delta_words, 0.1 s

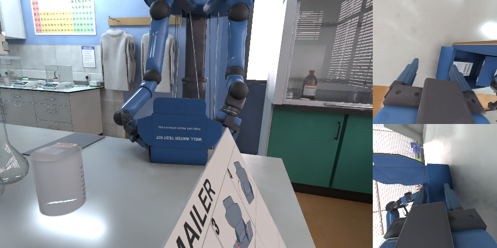R -137 308 841, 70 27 -66, -34 94 2, 46. L 134 298 803, -32 91 -25, -95 -32 6, 80. Base. Camera 1167, 1 26 96, 100 -3 0

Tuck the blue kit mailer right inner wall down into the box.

R right 3 down 6 near 3 tipaway 0 L down 16 away 1 tipright 3 close 1 B500500500
